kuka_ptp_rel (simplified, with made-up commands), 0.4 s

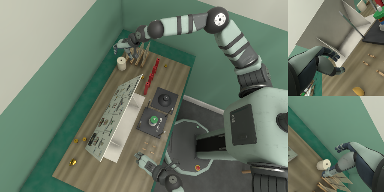R joints 124 29 35 68 41 -11 -32, 668 -322 236, 0 1 -100, 98 -22 0, 77, tips 13 -6 105, 20 84 105, 5 84 105, -8 34 55. L joints 124 39 11 127 -20 35 -70, 486 171 110, 28 -13 -95, -86 41 -31, 30, tips 12 -18 105, 20 -60 106, 6 -60 106, -8 -34 55. Torso joints 727. Base. Camera 540 168 880, -2 -39 -92, -99 -14 8

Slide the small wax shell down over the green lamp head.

R: PTP_REL {A1 -14.27, A2 -1.02, A3 -3.00, A4 -18.87, A5 -9.84, A6 -6.11, A7 -4.08}
R: GRIP(77.0)
L: PTP_REL {A1 0.03, A2 0.06, A3 -0.04, A4 0.07, A5 -0.05, A6 0.03, A7 -0.10}
